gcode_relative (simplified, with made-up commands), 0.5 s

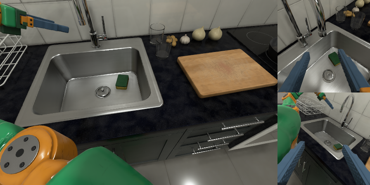R 215 -83 1199, 9 95 -30, 99 -5 16, 80. L 308 494 1146, 83 4 -55, 5 -100 0, 60. Camera 113 45 1340, 51 36 -78, 58 -82 0

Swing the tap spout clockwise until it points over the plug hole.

M2
